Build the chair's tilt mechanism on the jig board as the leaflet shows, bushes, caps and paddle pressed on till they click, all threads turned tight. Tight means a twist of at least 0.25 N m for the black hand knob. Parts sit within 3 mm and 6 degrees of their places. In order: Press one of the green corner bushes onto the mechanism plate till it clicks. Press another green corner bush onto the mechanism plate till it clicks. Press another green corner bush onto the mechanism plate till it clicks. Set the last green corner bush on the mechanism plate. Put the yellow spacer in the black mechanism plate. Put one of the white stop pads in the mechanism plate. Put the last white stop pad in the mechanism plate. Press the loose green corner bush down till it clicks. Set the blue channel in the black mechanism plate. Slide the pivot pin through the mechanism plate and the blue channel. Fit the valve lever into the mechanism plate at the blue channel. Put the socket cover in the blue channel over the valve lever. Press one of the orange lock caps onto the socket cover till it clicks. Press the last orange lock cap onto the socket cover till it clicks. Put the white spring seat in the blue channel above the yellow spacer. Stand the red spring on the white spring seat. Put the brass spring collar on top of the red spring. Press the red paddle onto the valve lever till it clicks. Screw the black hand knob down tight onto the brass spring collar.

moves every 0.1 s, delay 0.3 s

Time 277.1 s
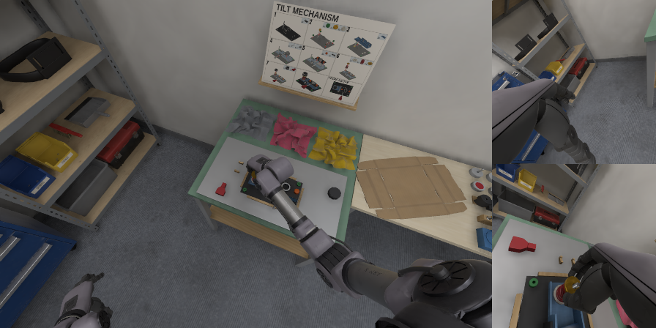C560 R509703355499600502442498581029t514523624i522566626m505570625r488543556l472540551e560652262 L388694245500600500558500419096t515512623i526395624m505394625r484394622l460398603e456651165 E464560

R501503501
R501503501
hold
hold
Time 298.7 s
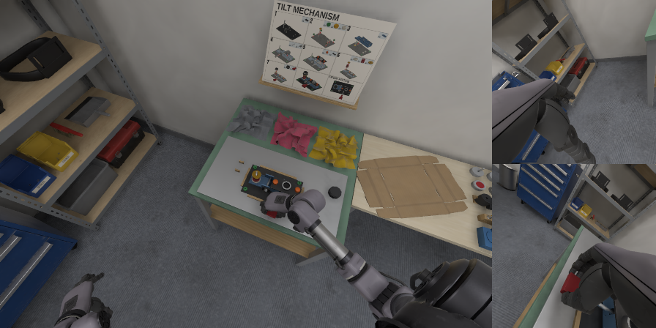C560 R526711315499600499408500539033t517523624i523571625m505571625r488543556l472541551e589650239 L388693244500600500558500419096t515512623i526395624m505394625r484394622l460398603e456651166 E464560

Rt502549475i498472490m500480491
Rt505540478i498472489m500484494
Rt504533484i498477492m500486495r500501499
Rt505529487i498480493m500487496
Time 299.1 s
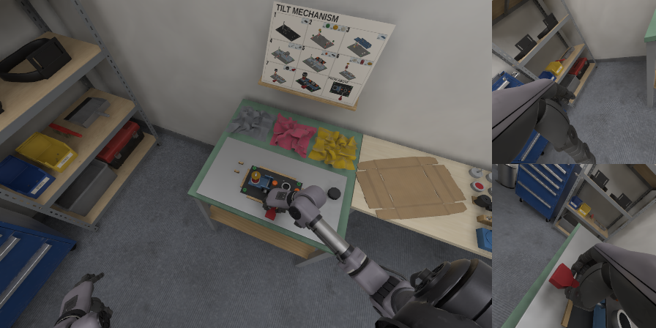C560 R528711320500600500408500539013t517535622i522565624m505561622r488543556l472541551e590650242 L388694246500600500558500419096t515512623i526395624m505394625r484394622l460398603e456651165 E464560

R501500502i498481493m500488495r500500499
R502500504t505529487i499482493
R502500504t505529487m500489495
R501500503t505531485i498481492m500488495
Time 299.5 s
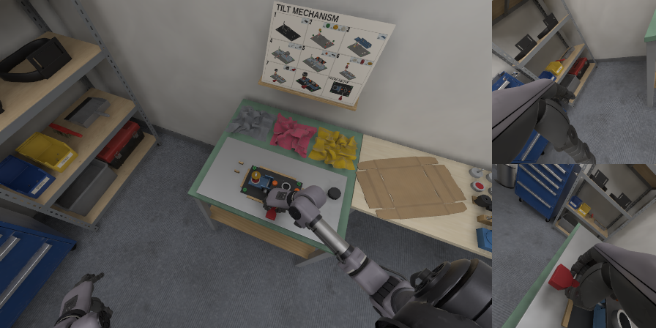C560 R528711319500600500408500539014t516534623i522564625m505561623r488544555l472541551e590650242 L388694245500600500558500419096t515512623i526395624m505394625r484394622l460398603e456651165 E464560

Rt505535482i498478491m500486494
Rt506539479i498476490m500484493
Rt506541476i498475489m500483492r500500501
R501500503
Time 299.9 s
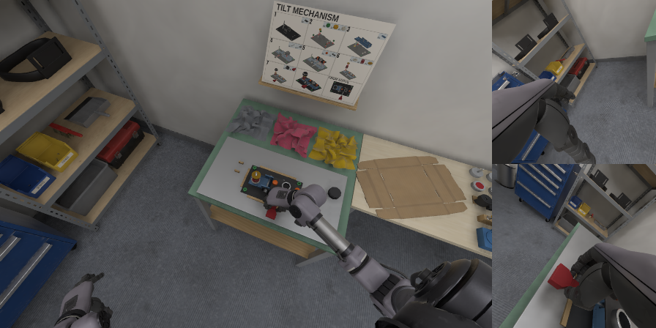C560 R528711320500600500408500539013t517534623i522564625m505561623r488543555l472541551e590649243 L388694245500600500558500419096t515512623i526395624m505394625r484394622l460398603e456651165 E464560

R502500505
R502500504
R500499500
R498499497
